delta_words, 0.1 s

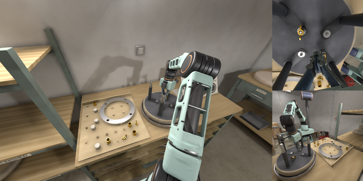R 207 567 591, -10 97 -20, 64 -9 -76, 0. Base. Camera 679, 0 61 79, 100 0 0

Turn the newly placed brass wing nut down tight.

R left 6 up 11 near 24 tipaway 7 tipright 3 open 34 B500500500
